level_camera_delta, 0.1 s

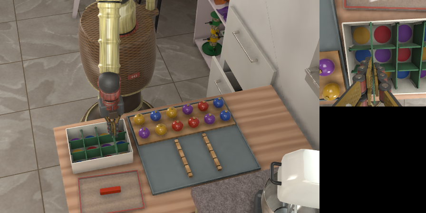R -148 1451 1218, 0 100 1, -97 0 -25, 2. Base. Camera 1557, 2 73 68, 100 -3 0

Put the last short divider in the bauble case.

R500515500500500500498 B500500500
